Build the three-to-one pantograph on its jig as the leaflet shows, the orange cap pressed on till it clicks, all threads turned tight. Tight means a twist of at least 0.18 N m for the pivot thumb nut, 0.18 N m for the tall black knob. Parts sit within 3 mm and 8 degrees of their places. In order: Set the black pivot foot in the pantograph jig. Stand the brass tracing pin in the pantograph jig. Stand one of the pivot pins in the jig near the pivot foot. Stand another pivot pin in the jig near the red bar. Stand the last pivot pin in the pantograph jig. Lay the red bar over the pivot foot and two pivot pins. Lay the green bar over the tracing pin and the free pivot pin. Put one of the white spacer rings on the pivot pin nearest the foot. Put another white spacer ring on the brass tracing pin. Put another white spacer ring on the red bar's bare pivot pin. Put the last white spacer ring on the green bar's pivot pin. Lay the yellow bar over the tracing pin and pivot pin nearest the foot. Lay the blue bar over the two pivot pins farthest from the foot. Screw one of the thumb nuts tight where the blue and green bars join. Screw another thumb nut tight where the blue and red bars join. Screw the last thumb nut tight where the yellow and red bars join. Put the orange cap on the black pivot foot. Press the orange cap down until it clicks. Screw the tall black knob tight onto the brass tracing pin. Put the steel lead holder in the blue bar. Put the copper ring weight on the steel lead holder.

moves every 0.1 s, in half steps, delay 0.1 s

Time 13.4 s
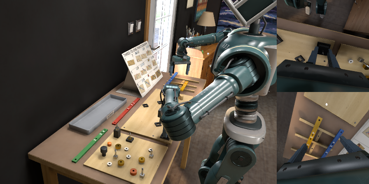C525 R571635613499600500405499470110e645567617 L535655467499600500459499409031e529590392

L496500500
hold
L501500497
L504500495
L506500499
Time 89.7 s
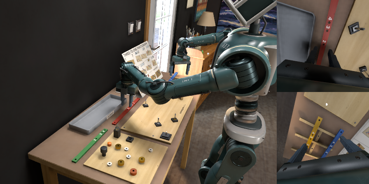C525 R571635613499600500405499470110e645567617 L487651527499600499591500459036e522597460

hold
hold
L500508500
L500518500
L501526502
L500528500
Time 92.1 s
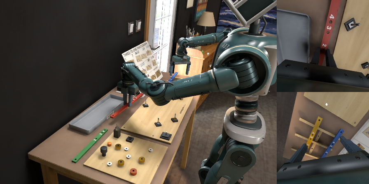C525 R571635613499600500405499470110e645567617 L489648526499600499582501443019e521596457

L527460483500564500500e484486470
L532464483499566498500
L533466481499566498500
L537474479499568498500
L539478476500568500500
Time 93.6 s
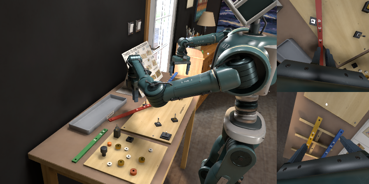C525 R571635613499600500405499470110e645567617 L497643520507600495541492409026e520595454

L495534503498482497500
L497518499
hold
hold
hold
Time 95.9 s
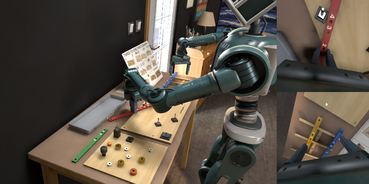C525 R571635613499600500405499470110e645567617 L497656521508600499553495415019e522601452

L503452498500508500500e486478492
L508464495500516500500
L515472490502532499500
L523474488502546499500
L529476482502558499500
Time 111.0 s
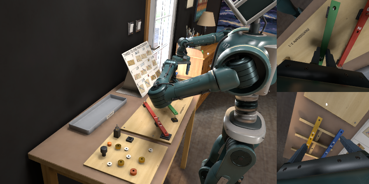C525 R571635613499600500405499470110e645567617 L542647529499600499403499474019e523600456

L500510500
L500512500
L498512501
L498510501
L500500500
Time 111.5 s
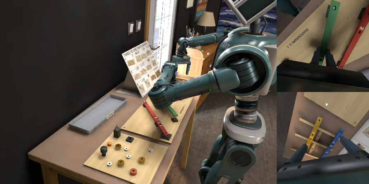C525 R571635613499600500405499470110e645567617 L542649529499600500403499474019e523600456

hold
hold
hold
hold
hold
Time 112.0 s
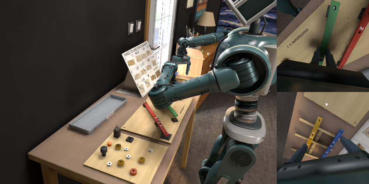C525 R571635613499600500405499470110e645567617 L542649529499600499403499474019e523600456

L498500501500498500500
L496502500
L497502499
L501500497
L503500498
L504500500
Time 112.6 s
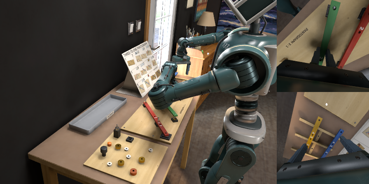C525 R571635613499600500405499470110e645567617 L542649528499600499404499473019e523601456

L502500503
L500500504
L497500502
L496500500
L497500499
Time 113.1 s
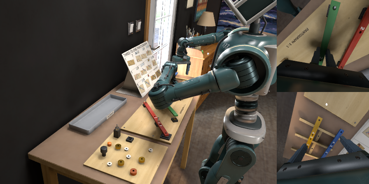C525 R571635613499600500405499470110e645567617 L542649529499600499404499473019e523601456

L501500497
hold
hold
hold
L501502502
L501506502
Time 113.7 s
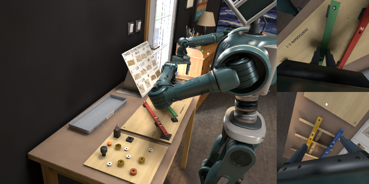C525 R571635613499600500405499470110e645567617 L542649529499600499404499473019e523601456

L500510500
L500510500
L500510500
L500510500
L500510500
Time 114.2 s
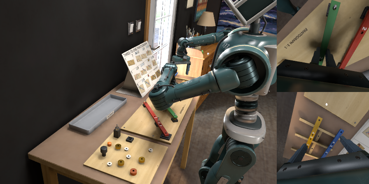C525 R571635613499600500405499470110e645567617 L542652529499600499404499473019e524601456

L500510500
L500508500
L500508500
L500508500
hold
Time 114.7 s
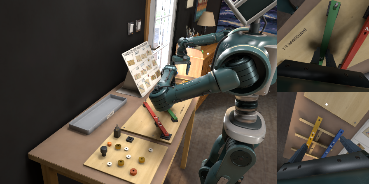C525 R571635613499600500405499470110e645567617 L542654529499600499404499473019e524603456

hold
hold
L500500500500500500511
hold
hold
hold
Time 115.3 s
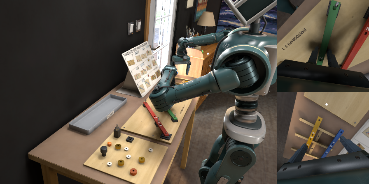C525 R571635613499600500405499470110e645567617 L542654529499600500404499473030e524603456

L499490494
L496472486500498500500
L487458464500490500500
L476458428500482500500
L468466397500472500500
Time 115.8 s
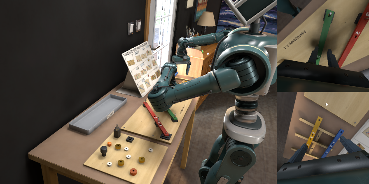C525 R571635613499600500405499470110e645567617 L540647521499600500406499467030e521601448

L465474380500466500500
L464480374500462500500
L462484372497460499500e504478367
L462488372497460499500
L461492374500462500500
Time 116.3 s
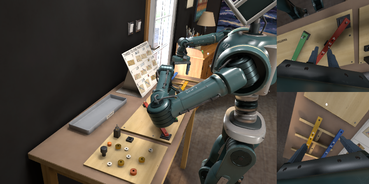C525 R571635613499600500405499470110e645567617 L530642488499600500422499437030e521597414

L462498372500462500500
L462500372497460499500
L462504375497462499500
L462510375500462500500
L468518388500468500500
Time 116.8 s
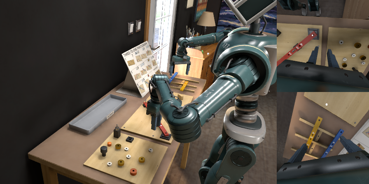C525 R571635613499600500405499470110e645567617 L521642458500600499446500416030e532587387

L472530411498478501500
L481536443498488501500
L491538475
L499528494
L500514500500500500500
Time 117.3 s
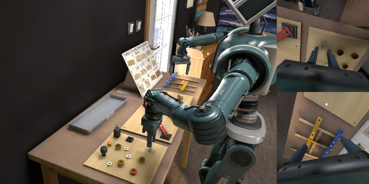C525 R571635613499600500405499470110e645567617 L516650442500600499459500409030e544578374

hold
hold
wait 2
L501510502
L501522502
L500530500
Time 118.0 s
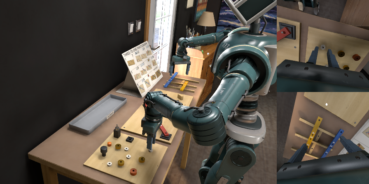C525 R571635613499600500405499470110e645567617 L517653442500600499459500409030e543580374

L500530500
L500522500
L500514500500500500470
hold
L500502500
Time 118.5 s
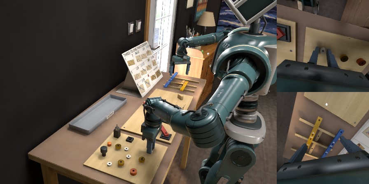C525 R571635613499600500405499470110e645567617 L517659442500600499459500409017e543582375

hold
hold
hold
L503480508
L507460522
L512446554e471506525
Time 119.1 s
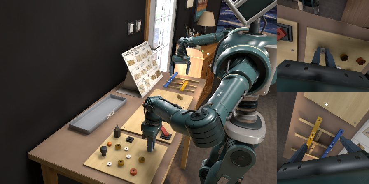C525 R571635613499600500405499470110e645567617 L517654444500600499459500409016e542582375

L520446584e452528551
L526454609
L529466618
L529476621
L528484620
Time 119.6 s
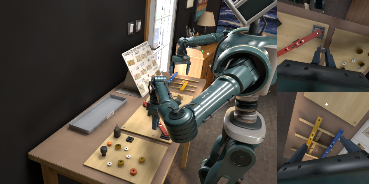C525 R571635613499600500405499470110e645567617 L523644471500600499459499409016e528593396

L525494604
L521502586
L513512555
L508518528
L504514510
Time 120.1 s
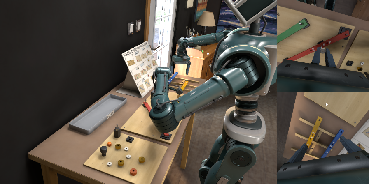C525 R571635613499600500405499470110e645567617 L528645490499600499459499409016e522600416

hold
L500500500
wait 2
L500502500
L498506501
L500510500
L500512500
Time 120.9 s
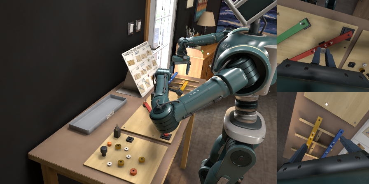C525 R571635613499600500405499470110e645567617 L528646491499600499459499409016e523601416

L500512500
L500512500
L500512500
L500510500
L500510500
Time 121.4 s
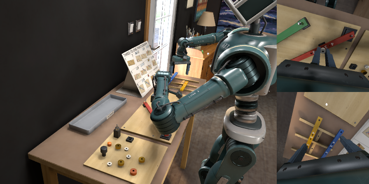C525 R571635613499600500405499470110e645567617 L528649491499600499459499409016e524602416

L500510500
L500512500
L500512500
L500508500
L500504500
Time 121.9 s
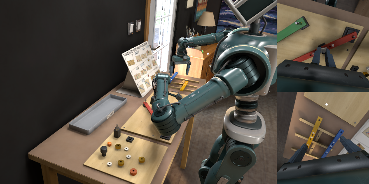C525 R571635613499600500405499470110e645567617 L528652491499600499459499409016e524603416

hold
hold
L500500500500500500512
hold
hold
hold
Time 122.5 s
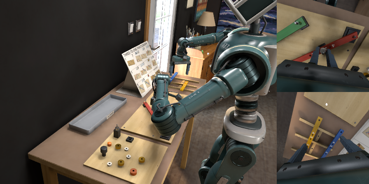C525 R571635613499600500405499470110e645567617 L528652491499600499459499409028e524603416

L500496500
L499480498
L494458494e488478496
L480440475e488464477
L462434451e492454450
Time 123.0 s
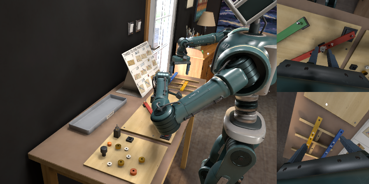C525 R571635613499600500405499470110e645567617 L527646490499600499459499409028e522599414

L444444426
L430460412
L426474405
L425486403
L424498401
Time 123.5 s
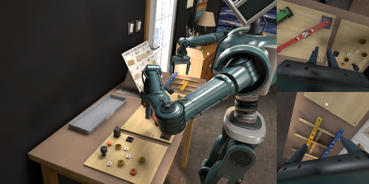C525 R571635613499600500405499470110e645567617 L513635471500600499459499409028e525589398

L425510403
L428524408
L433538417
L454554442
L475562468
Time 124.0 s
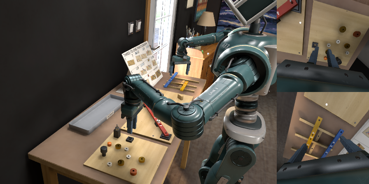C525 R571635613499600500405499470110e645567617 L493641445501600499459500409028e535583383

L490554488
L498536497
L501518502
hold
hold
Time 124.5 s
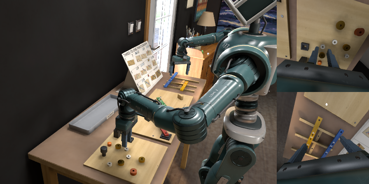C525 R571635613499600500405499470110e645567617 L491651443500600499459499409028e535585383

L500500500
hold
hold
L500512500
L500524500
L500530500
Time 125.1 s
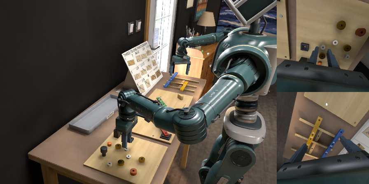C525 R571635613499600500405499470110e645567617 L491654443500600499459499409028e535586383

L500530500
L500524500
L500514500500500500472
L500506500
hold
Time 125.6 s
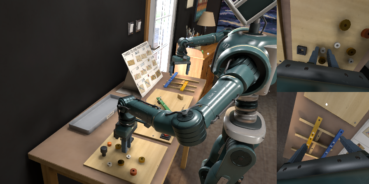C525 R571635613499600500405499470110e645567617 L491659443500600499459499409019e535588384

hold
hold
hold
L506484506
L515466517e494484499
L535456537
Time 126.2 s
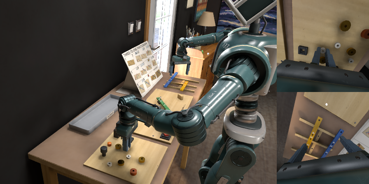C525 R571635613499600500405499470110e645567617 L492655444500600499459499409017e535587384

L558458558
L575464574
L582472581
L584478584
L586480585
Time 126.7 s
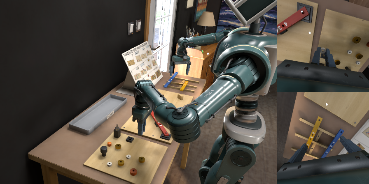C525 R571635613499600500405499470110e645567617 L511646463500600499459499409017e531590390

L586484585
L586488585
L585490586
L585492586e475532596
L583494583e471512601
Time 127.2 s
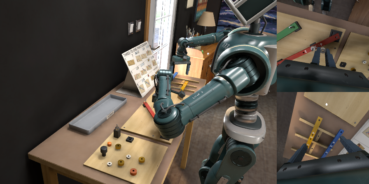C525 R571635613499600500405500470110e645567617 L533643485499600499459499409017e524600412

L579498578e473498600
L569502568e481496590
L555506553e494504573
L536512534e502510544
L519516519
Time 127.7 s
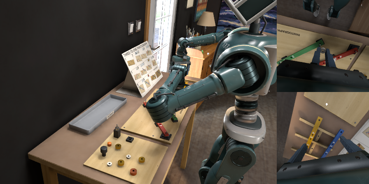C525 R571635613499600500405499470110e645567617 L549644501499600499459499409017e520601433

L507512507
hold
hold
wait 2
L500502500
L499506498
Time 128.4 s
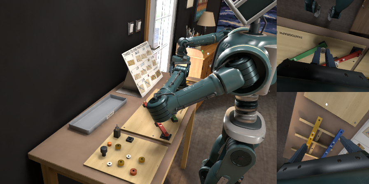C525 R571635613499600500405499470110e645567617 L550645502499600499459499409017e521602434

L499510498
L500512500
L500512500
L500512500
L500512500
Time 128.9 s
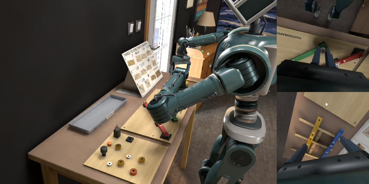C525 R571635613499600500405499470110e645567617 L550648502499600499459499409017e521603433

L500510500
L500510500
L500512500
L500512500
L498512501
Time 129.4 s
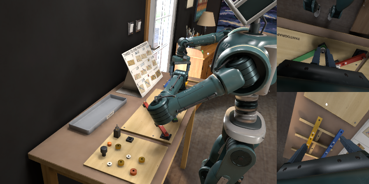C525 R571635613499600500405499470110e645567617 L550651502499600499459499409017e522604433

L500508500
L500504500
hold
hold
L500500500
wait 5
L500500500500500500511
hold
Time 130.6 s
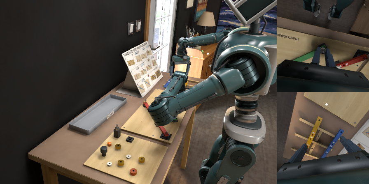C525 R571635613499600500405499470110e645567617 L550652502499600499459499409017e522604432

hold
hold
L500488500
L499468498
L488448484
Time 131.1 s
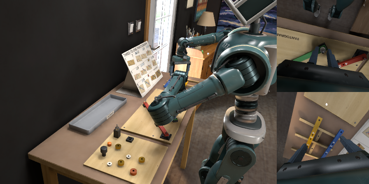C525 R571635613499600500405499470110e645567617 L550649502499600499459499409028e522603433

L467438459
L446440432500500500503e475432419
L432452415e485424394
L424464406e506436381
L422476402
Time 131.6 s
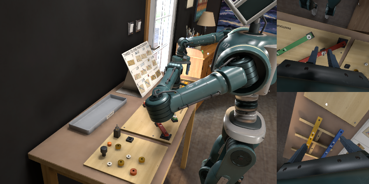C525 R571635613499600500405499470110e645567617 L538636487499600499459499409031e518591418

L421484401
L419490402
L419496402
L420500399
L420506399
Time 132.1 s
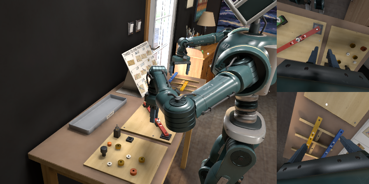C525 R571635613499600500405499470110e645567617 L515633458500600499459500409031e531578384

L421514401
L422524405
L425534407
L440548424
L462560451
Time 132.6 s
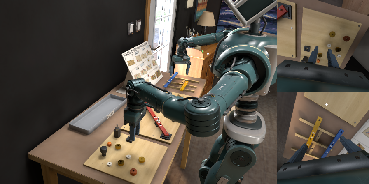C525 R571635613499600500405499470110e645567617 L496641434501600500459500409031e541574375

L481560477
L493546493
L499528498
L501514502
hold
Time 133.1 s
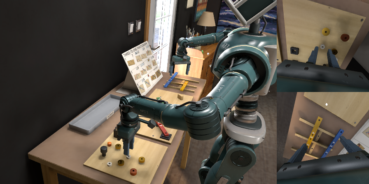C525 R571635613499600500405499470110e645567617 L493651431501600499459500409031e540576375

hold
hold
hold
L500510500
L500522500500502500500
L500530500
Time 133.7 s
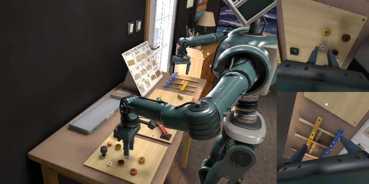C525 R571635613499600500405499470110e645567617 L494654431501600499458500409031e540577376

L500528500
L500522500
L500514500500500500469
L500508500
hold
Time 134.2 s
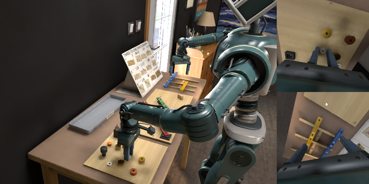C525 R571635613499600500405499470110e645567617 L494659431501600499458500409017e539579377

hold
hold
hold
L503482512
L505464530
L512458564
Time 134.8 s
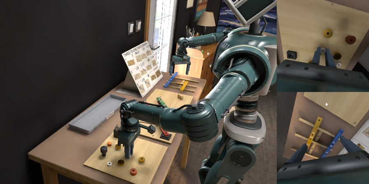C525 R571635613499600500405499470110e645567617 L494655434500600499458499409016e539579377

L518462597
L522468618e448522561
L525472626
L526478628
L526482628
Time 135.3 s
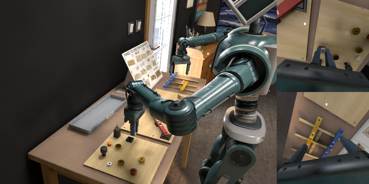C525 R571635613499600500405499470110e645567617 L500647463500600499458499409016e526585393

L524486629
L523488630
L525490631e465514617
L525490631
L525492631
